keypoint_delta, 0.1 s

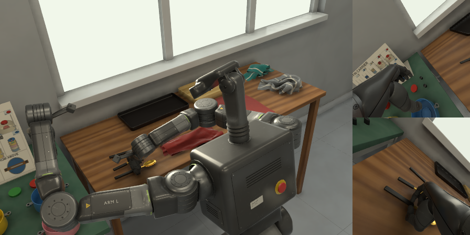R -231 940 1037, 0 100 0, -50 0 87, 2, tips 17 34 106, 18 57 108, 6 45 63, -10 41 57, -22 41 51. L -493 715 941, 0 100 1, 56 1 -83, 72, tips 15 -3 125, 21 -90 126, 4 -91 125, -13 -91 122, -28 -93 108. Base. Camera 937, -3 55 83, 100 6 0

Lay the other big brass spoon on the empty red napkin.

R499491500498501503503501495t501506496i501493496m500500500r500502499l501499501 L500500500503499496498499504i500500500m500500500r500500500l500500500 B500500500
